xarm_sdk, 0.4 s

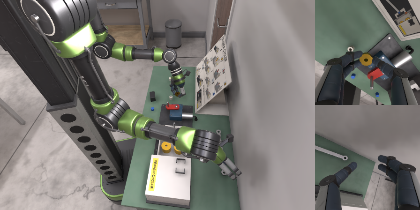R 482 -455 195, 54 -32 -78, 12 -88 45, 48, tips 0 -33 145, 12 32 147, -12 32 147. L 417 50 91, 0 1 -100, 38 -93 -1, 19, tips 0 17 144, 12 -19 147, -12 -19 146. Base. Camera 224 -687 901, 6 64 -76, 98 -18 -8
right.set_servo_cartesian([481.9, -455.3, 195.4, 149.9, -26.2, 22.1])
right.set_gripper_position(326)
right.move_thumb(0.0, -33.1, 145.1)
right.move_index(11.5, 32.3, 146.5)
right.move_middle(-11.5, 32.3, 146.6)
left.set_servo_cartesian([417.3, 49.9, 90.9, -179.3, 0.0, 22.1])
left.set_gripper_position(131)
left.move_thumb(0.0, 17.4, 143.9)
left.move_index(11.5, -19.3, 146.5)
left.move_middle(-11.5, -18.8, 146.3)
base.move(0.0, 0.0, 0.0)

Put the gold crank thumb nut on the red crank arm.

right.set_servo_cartesian([482.0, -455.3, 195.3, 149.9, -26.1, 22.1])
right.set_gripper_position(327)
right.move_thumb(0.0, -33.4, 145.1)
right.move_index(11.5, 32.5, 146.5)
right.move_middle(-11.5, 32.1, 146.6)
left.set_servo_cartesian([392.5, -18.4, 102.0, -179.9, 0.1, 32.2])
left.set_gripper_position(30)
left.move_thumb(0.0, -3.7, 134.2)
left.move_index(11.5, 0.7, 138.6)
left.move_middle(-11.5, -0.3, 138.7)
base.move(-0.1, 0.1, 0.0)
